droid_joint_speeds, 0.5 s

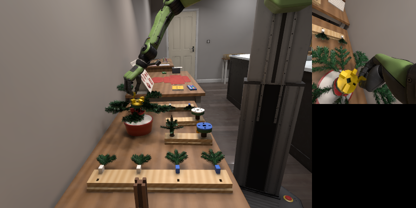R joints -53 76 78 -11 89, 248 -649 942, -9 -17 -98, 91 -42 -2, 9, tips 16 33 124, 24 57 125, 7 57 125, -10 44 56. Torso joints 899. Base. Camera 975 -154 1170, -85 -42 -32, -43 90 -5

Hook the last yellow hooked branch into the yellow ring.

[0.16, -0.20, -0.06, 0.01, -0.25, 1.00, 0.000, 0.000, 0.000, 0.000, 0.000, 0.000, 0.000, 0.000, 0.000, 0.000, 0.000, 0.000, 0.000, 0.000, 0.000, 0.000]
